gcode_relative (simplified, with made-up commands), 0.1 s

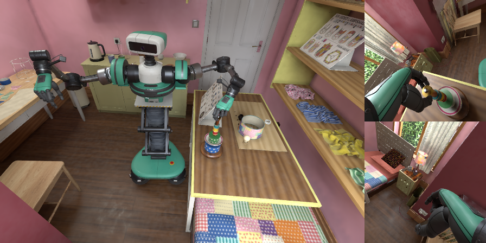R 416 -410 1209, 0 17 -99, 100 10 1, 39, tips 15 10 125, 15 83 126, 6 44 74, -10 40 66, -21 39 59. L 353 423 1079, -1 1 -100, -72 70 1, 25, tips 16 -28 124, 24 -68 125, 6 -68 124, -10 -42 56, -22 -41 51. Base. Camera 1147 172 1705, -77 4 -64, 2 100 3

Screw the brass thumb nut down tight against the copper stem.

T1 G91 G1 X0.0 Y0.0 Z0.0 A0.0 B0.0 C0.0 S38.8
T2 G91 G1 X0.3 Y0.2 Z0.0 A-0.2 B0.0 C-11.1 S10.1
